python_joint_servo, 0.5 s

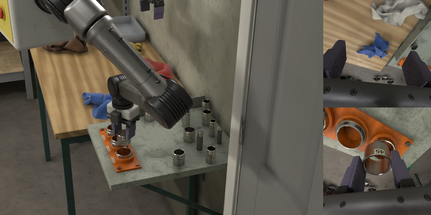R joints 34 46 -97 125 30 -78 63, 221 -167 101, 1 0 -100, 43 -90 0, 44. L joints 61 40 -63 92 68 -98 46, 562 239 328, 0 0 -100, 0 -100 0, 94. Torso joints 566. Camera -450 -1513 1057, 45 74 -50, 86 -51 1
right.servo_j([0.600, 0.795, -1.689, 2.181, 0.517, -1.364, 1.101])
right.gripper.move(0.044)
left.servo_j([1.072, 0.692, -1.106, 1.606, 1.195, -1.704, 0.800])
left.gripper.move(0.094)
torso.move(0.566)

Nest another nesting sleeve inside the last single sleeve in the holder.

right.servo_j([0.563, 0.830, -1.699, 2.149, 0.482, -1.300, 1.126])
right.gripper.move(0.033)
left.servo_j([1.073, 0.691, -1.107, 1.606, 1.195, -1.705, 0.801])
